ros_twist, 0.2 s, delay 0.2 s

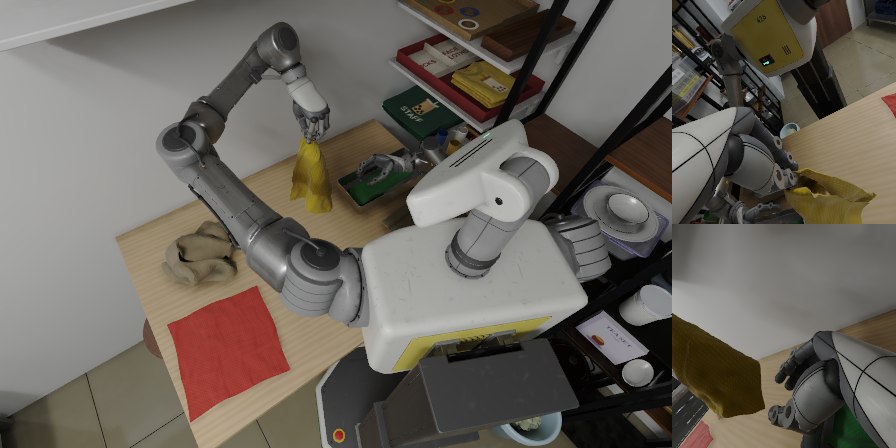R 631 -1 157, -55 79 -27, 82 57 0, 29, tips 15 28 134, 25 74 136, 7 73 135, -11 74 131. L 558 189 436, 0 -1 -100, 80 60 0, 0, tips 17 -40 136, 25 -53 135, 6 -53 136, -12 -51 132. Base. Camera -163 246 1087, 55 -10 -83, -16 -99 2

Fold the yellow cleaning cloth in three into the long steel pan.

right_twist: {linear: {x: -0.003, y: 0.005, z: 0.000}, angular: {x: 0.03, y: 0.04, z: 0.00}}
right_gripper: {position: 0.029}
right_thumb: {thumb_x: 0.000, thumb_y: 0.000, thumb_z: 0.000}
right_index: {index_x: 0.000, index_y: 0.000, index_z: 0.000}
right_middle: {middle_x: 0.000, middle_y: 0.000, middle_z: 0.000}
right_ring: {ring_x: 0.000, ring_y: 0.000, ring_z: 0.000}
left_twist: {linear: {x: -0.004, y: 0.004, z: 0.002}, angular: {x: 0.00, y: 0.05, z: -0.14}}
left_gripper: {position: 0.000}
left_thumb: {thumb_x: 0.000, thumb_y: 0.000, thumb_z: 0.000}
left_index: {index_x: 0.000, index_y: 0.000, index_z: 0.000}
left_middle: {middle_x: 0.000, middle_y: 0.000, middle_z: 0.000}
left_ring: {ring_x: 0.000, ring_y: 0.000, ring_z: 0.000}
cmd_vel: {linear: {x: 0.000, y: 0.000}, angular: {z: 0.00}}
